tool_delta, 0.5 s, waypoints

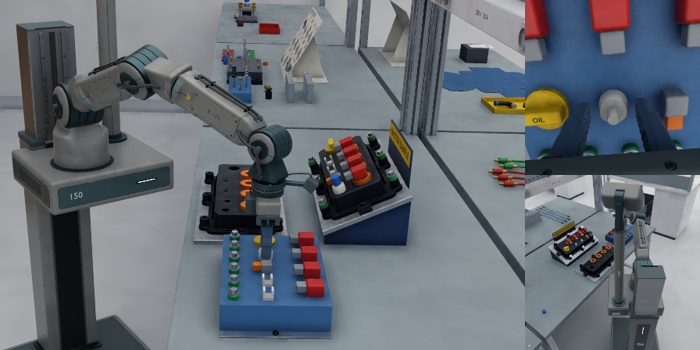R 29 692 1390, 0 100 0, 3 0 -100, 44. Base. Camera 780, 1 36 93, 100 -3 0

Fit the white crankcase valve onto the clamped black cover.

R500500512500500500500 B500500500
